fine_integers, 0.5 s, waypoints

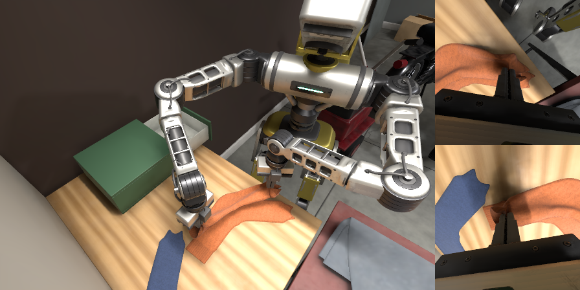R 507 -190 890, -1 -1 -100, -98 19 1, 2. L 275 -30 890, 1 0 -100, -36 93 0, 2. Base. Camera 768 18 1576, -62 -32 -72, -44 90 -2
50747,-19044,88963,19893,-24166,-44,213,27532,-2986,88964,-5672,30845,25,198,0,0,0

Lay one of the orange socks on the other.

53759,-15467,84098,20077,-24173,-62,240,30569,603,84053,-5683,30831,22,519,-18,-5,3
